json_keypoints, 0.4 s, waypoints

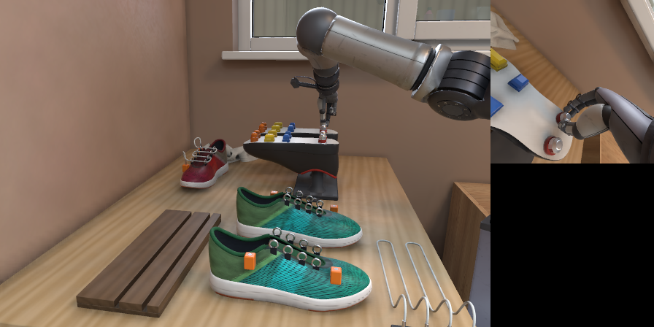R -145 -611 171, 1 0 -100, -90 -44 -1, 14, tips 12 26 104, 20 52 106, 6 53 105, -9 34 55. Base. Camera 855 112 382, -66 -70 -27, -73 68 0
{"arm": {"points": [-145.9, -610.9, 290.9, -129.2, -603.8, 171.1, -160.2, -618.9, 170.8], "thumb": [12.5, 25.5, 104.4], "index": [20.0, 52.3, 105.8], "middle": [5.6, 53.0, 105.5], "ring": [-8.7, 33.9, 55.3]}, "base": [0.0, 0.0, 0.000]}

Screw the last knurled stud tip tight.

{"arm": {"points": [-145.2, -611.3, 291.1, -135.3, -608.5, 171.2, -154.4, -614.7, 171.1], "thumb": [13.1, 33.2, 102.3], "index": [19.5, 46.6, 104.0], "middle": [5.3, 48.8, 104.0], "ring": [-8.7, 33.9, 53.3]}}
